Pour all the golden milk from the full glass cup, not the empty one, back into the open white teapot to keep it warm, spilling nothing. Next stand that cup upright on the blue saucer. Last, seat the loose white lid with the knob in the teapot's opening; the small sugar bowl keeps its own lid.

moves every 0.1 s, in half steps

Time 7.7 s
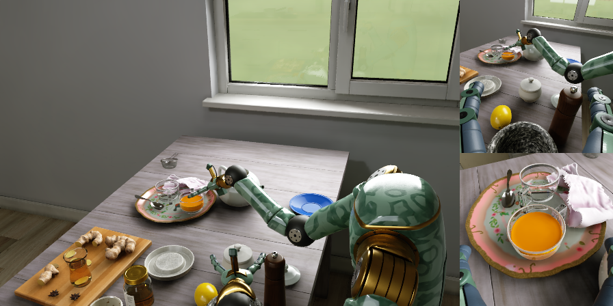C525 R465675554435553554564500577083t500441591i500559591e538678494 L493640418503513599600498497083t500550596i500451597e524685359

L504502500e501502498
hold
hold
hold
hold
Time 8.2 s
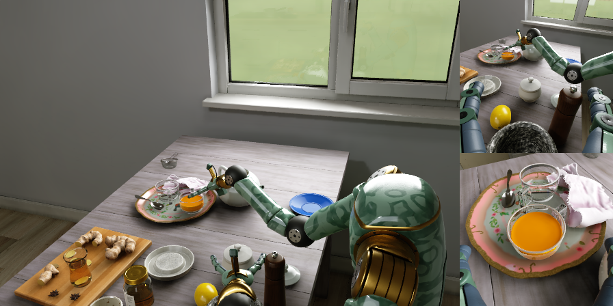C525 R465675554435553554564500577083t500441591i500559591e538678493 L493640419503513599600498497083t500550596i500451597e524685359

R498506503
R493514508
R487522513
R482530517
R480536518
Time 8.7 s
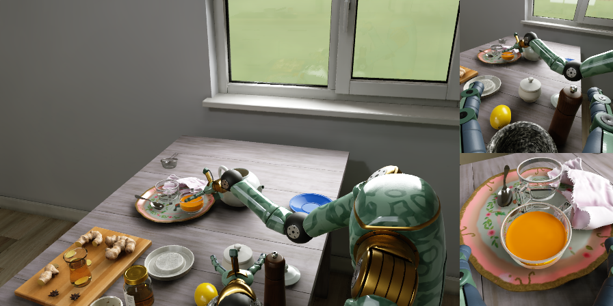C525 R462680557435553554564500577083t500441591i500559591e537676495 L493640419503513599600498497083t500550596i500451597e525685359

R480536518
R483532516
R487526513
R488522512
R492518509
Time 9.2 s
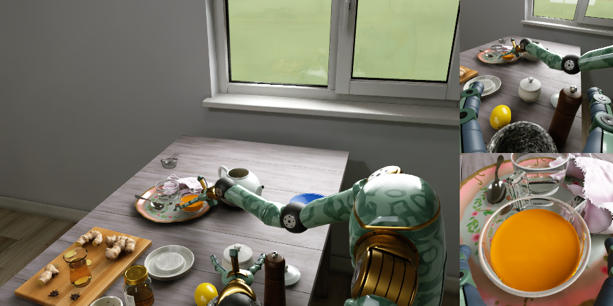C525 R456689562435553554564500577083t500441591i500559591e535671499 L493640419503513599600498497083t500550596i500451597e525685359

R497514505
R499508502
R502502501
hold
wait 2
Rt500511506i500488506
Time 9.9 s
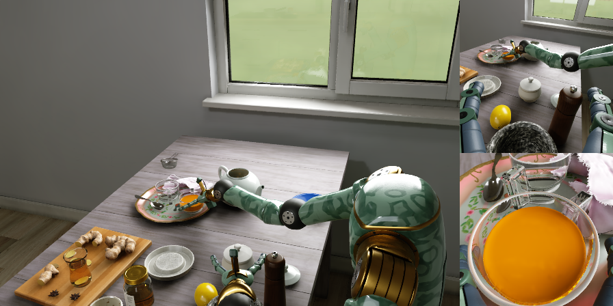C525 R456691562435553554564500577083t500441591i500559591e535668501 L493640419503513599600498497083t500550596i500451597e525685359

Rt500512506
Rt500512505i500488505
Rt500495497i500490502
Rt500492496
R503498499i500494500
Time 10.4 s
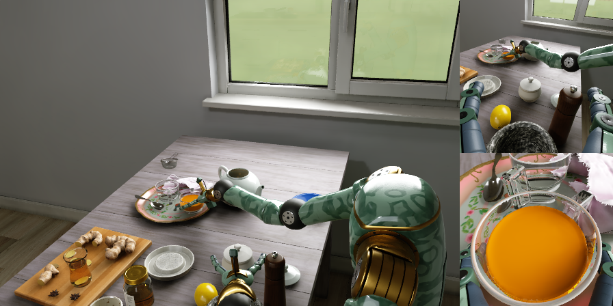C525 R456691562435553554564500577083t500446594i500545596e535669501 L493640419503513599600498497083t500550596i500451597e525685359

Rt500505503i500491503
Rt500523507i500467500
Rt500541505i500445485
Rt500550497i500436466
Ri500436465
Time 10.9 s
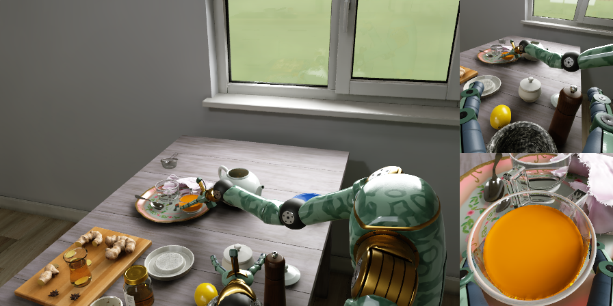C525 R455691562435553554563499577075t500454596i500540598e534668501 L493640419503513599600498497083t500550596i500451597e525685359

Rt500550495i500437460
hold
Ri500436460
hold
R504496500
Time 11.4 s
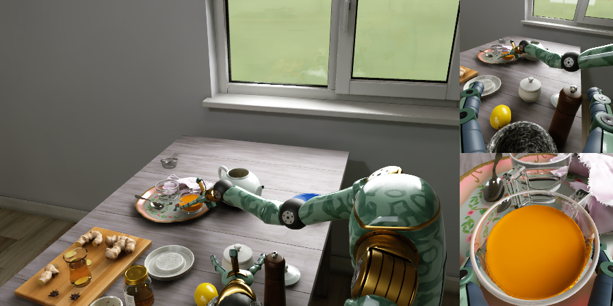C525 R455691562435553554563499577075t500455597i500542597e534668501 L493640419503513599600498497083t500550596i500451597e525685359

R504490500
R505480499
R506466494t500547495i500435459
R513462489
R522462483
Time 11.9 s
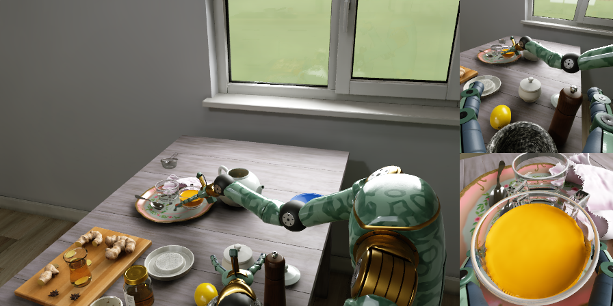C525 R457685561435553554564500577075t500455597i500542597e535670499 L493640419503513599600498497083t500550596i500451597e525685359

R523470481
R520480486
R512488491
R508494495
hold
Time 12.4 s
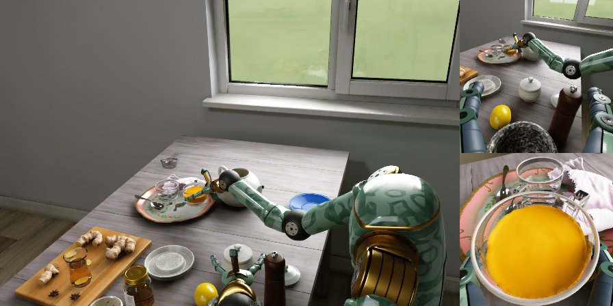C525 R460681558435553554564500577075t500455597i500542597e536674496 L493640419503513599600498497083t500550596i500451597e525685359

hold
hold
R503496499t500546496i500435458 L503498499
R503486499e496486500 L503490499e498490499
R503472499t500551490i500436462e493468496 L503476499e499476497
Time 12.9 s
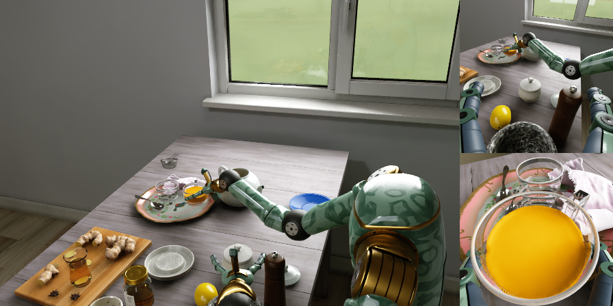C525 R460680558435553554564500577076t500455597i500542597e536674496 L493639419503513599600498497083t500550596i500451597e524685359

R503458499e494452494 L504462498e501462498
R503450499e496444495 L504452498e498452496
R503446499e495444497 L503446499e494448494
R503452499e497448498 L502452501e497454498
R503458499e500450500 L502460501e500458500
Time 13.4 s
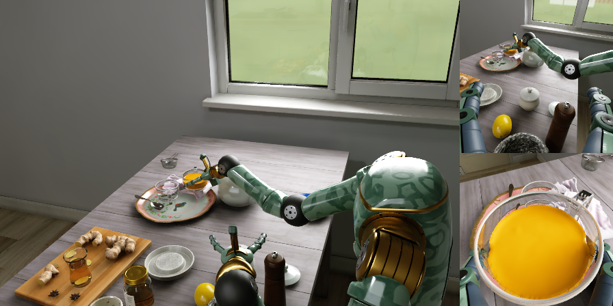C525 R460668558435553554563500577075t500458597i500544596e535660494 L494627418503513599600498497083t500550596i500451597e524672357

R503460499t500547491i500434462e500450500 L503460499e503458499
R503458499e500450500 L503460499e503458499
R503458499t500546492i500434464e500452500 L502462501e503460499
R503462499t500545493i500435466e500454500 L502462501e503460499
R503462499e500452500 L503462499e503460499
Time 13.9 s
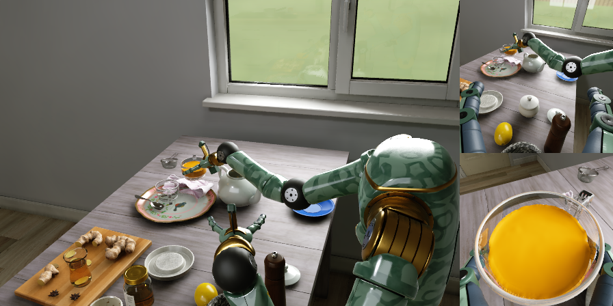C525 R460657558435553554564500577075t500458597i500544596e535647494 L493616418503513599600498497083t500550596i500451597e525661357

R504464498e502452501 L503464499e504460500
R504462498t500544494i500435467e502450501 L503464499e505458499
R504468500e502450501 L502468501e508460498
R503478499e502460501 L502478501e507472500
R503492499e499480502 Le503488499
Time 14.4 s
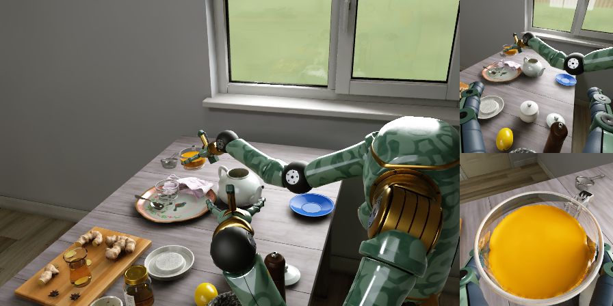C525 R460648558435553554563500577075t500458597i500544596e536635493 L493607418503513599600498497083t500550596i500451597e527650356

hold
hold
hold
hold
hold
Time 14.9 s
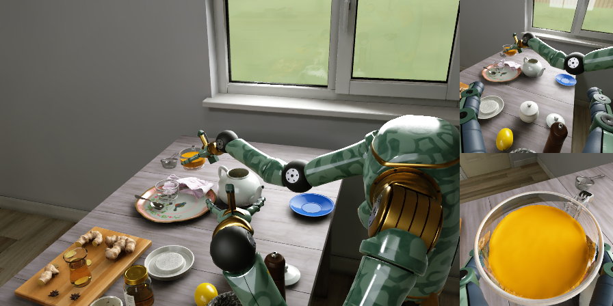C525 R460649558435553554563500577075t500458597i500544596e536635493 L493607419503513599600498497083t500550596i500451597e527650356

hold
hold
hold
R514498504
R528502508
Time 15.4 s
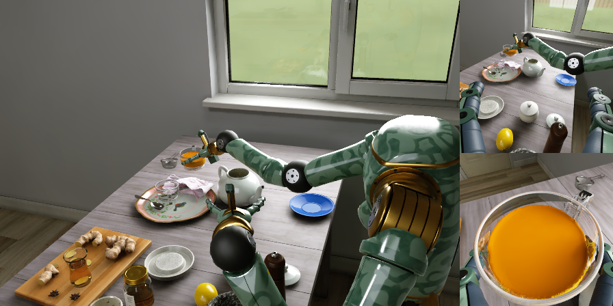C525 R461649559435553554563500577075t500458597i500544596e536636493 L493607418503513599600498497083t500550596i500451597e527650356

R547506515502498501500
R564510522502496501500
R573512526502496501500
R577514528501496503500
R577514528499494502500
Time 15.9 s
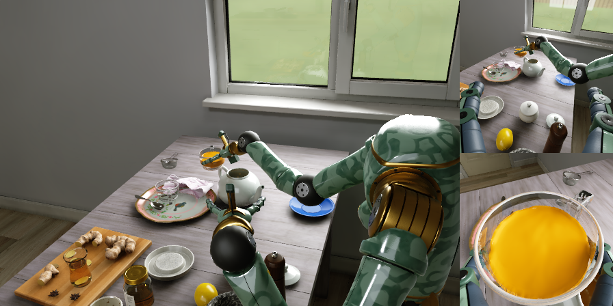C525 R475652564433552553561499579075t500458597i500544596e544647493 L493607419503513599600498497083t500550596i500451597e527650356

R577514528500494500500
R577512528502496501500
R575512527502496501500t500546492i500436468
R572514525
R566514522502496501500
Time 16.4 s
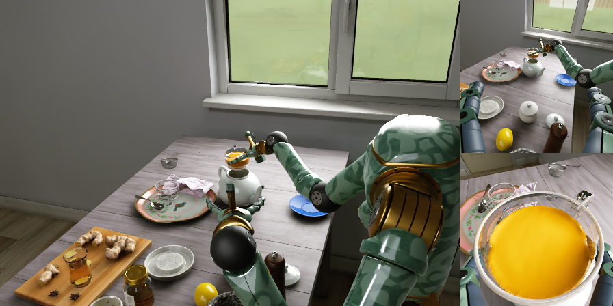C525 R496657571430551549557500582075t500458597i500544596e556654497 L493607419503513599600498497083t500550596i500451597e527650356

R551508517
R533504511
R516500505
hold
hold
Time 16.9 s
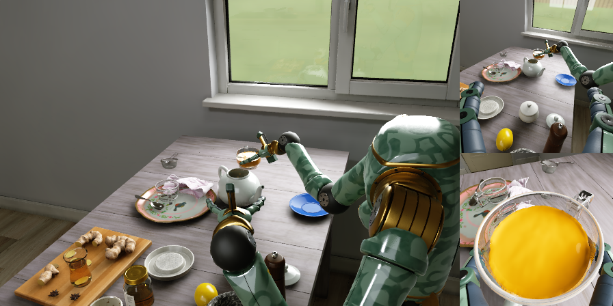C525 R505659575429551549556499583075t500458597i500544596e561656499 L493607419503513599600498497083t500550596i500451597e527650356

R503498499
hold
hold
hold
hold
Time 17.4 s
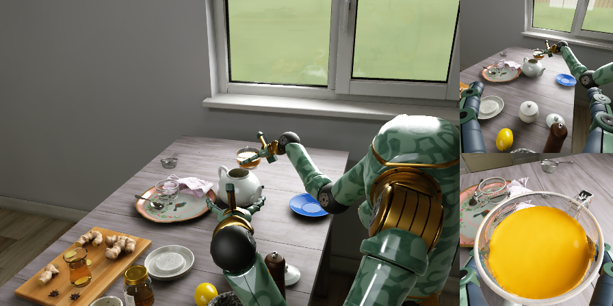C525 R505659575429551549556499583075t500458597i500544596e561656499 L493607419503513599600498497083t500550596i500451597e527650356

hold
hold
hold
hold
hold
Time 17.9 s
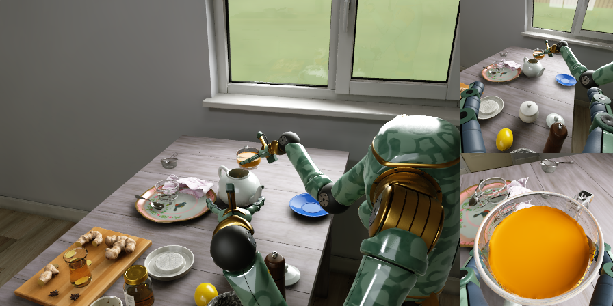C525 R505659575429551549556499583075t500458597i500544596e561656499 L493607419503513599600498497083t500550596i500451597e527650356

hold
hold
R501498498500498500500
R503500499500496496500
R504502500499494490500
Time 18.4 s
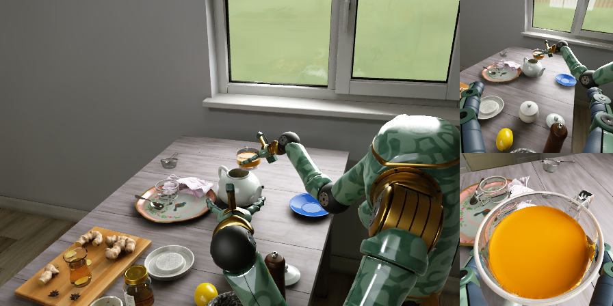C525 R505659575429552547555499584075t500458597i500544596e561656500 L493607419503513599600498497083t500550596i500451597e527650356

R503504502500490484500
R502506504500486477500
R502508504500484472500
R502508504503484472500
R504502505505484473500
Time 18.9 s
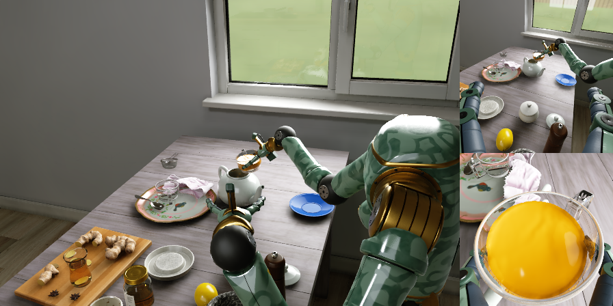C525 R506662576437567539542487590075t500458597i500544596e562653506 L493607419503513599600498497083t500550596i500451597e527650356

R504494505505486473500
R502492504504488474500
R502492501504488479500
R502492501504490486500
R502494501503494488500
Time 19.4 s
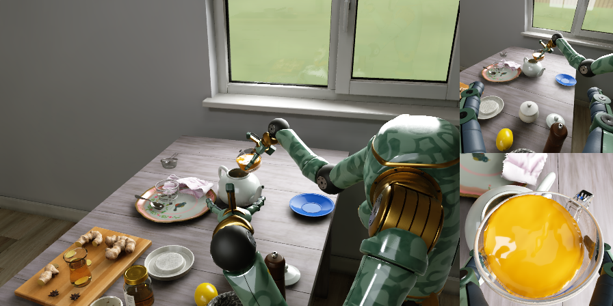C525 R506661577448578535527476593075t500458597i500544596e561648511 L493607419503513599600498497083t500550596i500451597e527650356

R502494501503494488500
R500494500503494490500
R500496500503494490500
R500494500503494490500
R500494500503494490500
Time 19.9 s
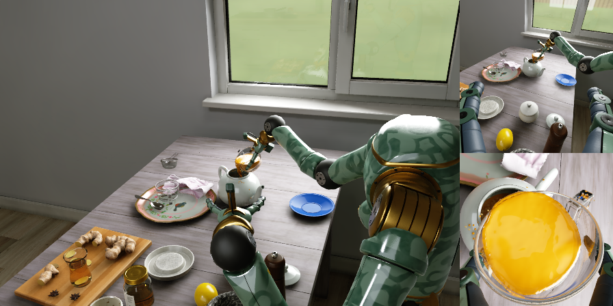C525 R506661578454582535520471594075t500458597i500544596e560645513 L493607419503513599600498497083t500550596i500451597e527650356

R500494500502494489500
R501494498503494488500
R501494498505494489500
R500496500505494491500
R502496501503494490500
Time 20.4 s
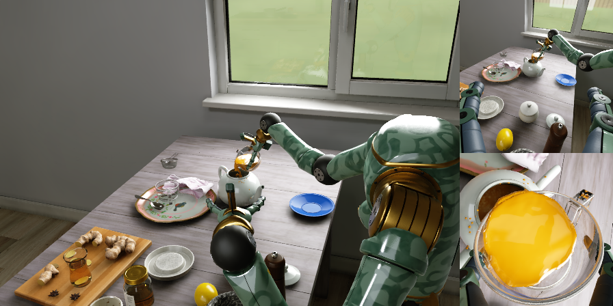C525 R505660578461585535510466594075t500458597i500544596e559642515 L493607419503513599600498497083t500550596i500451597e527650356

R500496500505492489500
R500496500505492489500
R500494500505494489500
R501496498505494489500
R499496497506494490500
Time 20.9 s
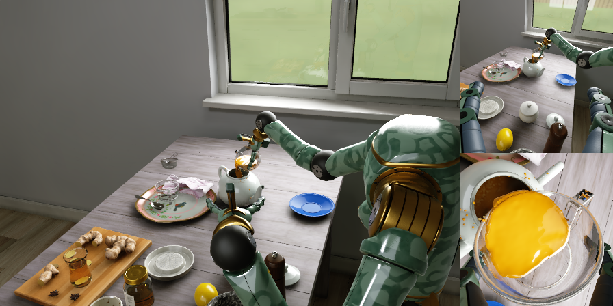C525 R505660579468588536500462593075t500458597i500544596e558640516 L493607419503513599600498497083t500550596i500451597e527650356

R500496500506492490500
R500498500506492487500
R500498500506492487500
R498498499507492488500
R498496499508492486500
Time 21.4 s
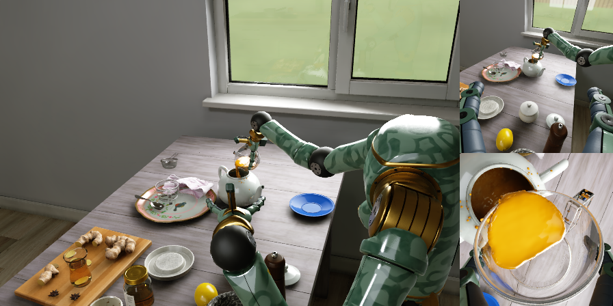C525 R504660579476589539489457590075t500458597i500544596e557638517 L493607419503513599600498497083t500550596i500451597e527650356

R497498498509490485500
R497500498509490485500
R497500498509490485500
R497500498510488483500
R495498497513488482500
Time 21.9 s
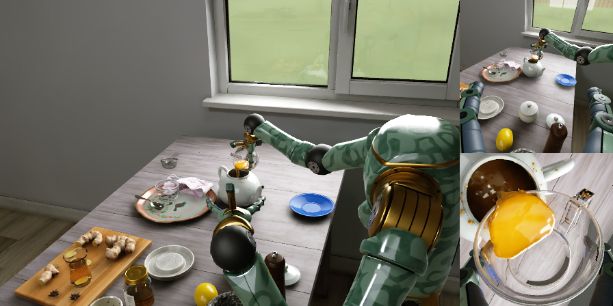C525 R503661579486588545473452584075t500458597i500544596e555635517 L493607419503513599600498497083t500550596i500451597e527650356

R495496497514486481500
R494494494516484477500
R492492493519484476500
R492490493521484477500
R492490493521484477500
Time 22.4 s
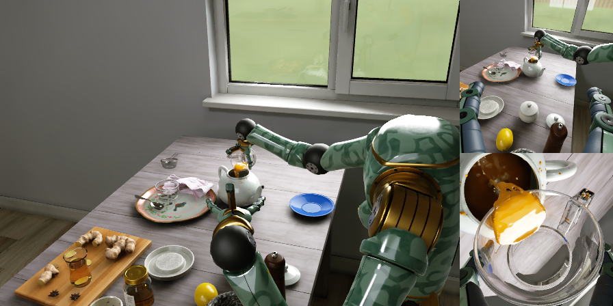C525 R501660579496581558451448570075t500458597i500544596e553635516 L493607419503513599600498497083t500550596i500451597e527650356

R494492491522482479500
R494492491522482479500
R495494490522484479500
R496494491522484483500
R497496493517488487500
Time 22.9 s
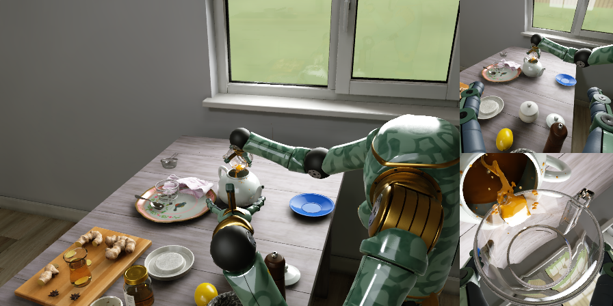C525 R498658577500567574431447549075t500458597i500544596e553637515 L493607419503513599600498497083t500550596i500451597e527650356

R500498496511492490500
R500498496505496496500
hold
R503496499
R503496499
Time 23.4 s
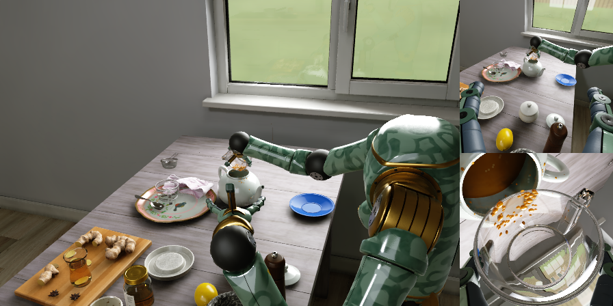C525 R498658577501564577426448543075t500458597i500544596e554638514 L493607419503513599600498497083t500550596i500451597e527650356

hold
hold
R504496500498502503500
R506494501493506508500
R510492503487510513500
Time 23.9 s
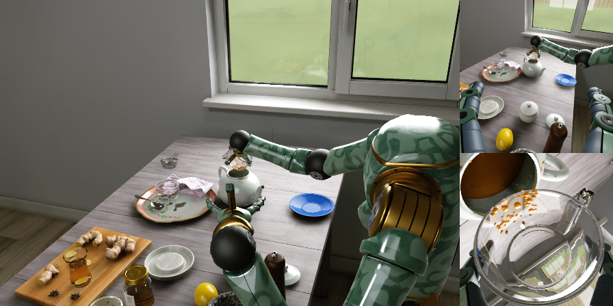C525 R498658577500565576428447545075t500458597i500544596e554638515 L493607419503513599600498497083t500550596i500451597e527650356

R513492506481514519500
R515492507478516521500
R515492507478518521500
R518492504479518523500
R522490502480518525500
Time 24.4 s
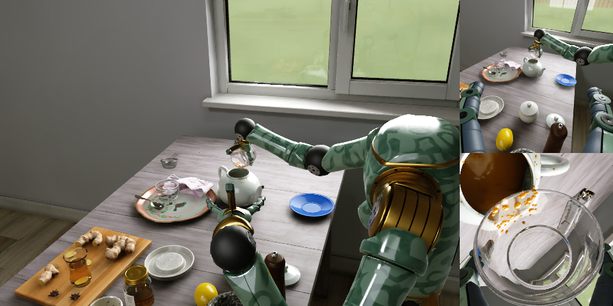C525 R502657579496579561448446566075t500458597i500544596e554636516 L493607419503513599600498497083t500550596i500451597e527650356

R527490498483518527500
R531494491486520527500
R537494485490520529500
R542494481494520529500
R543494479496520530500
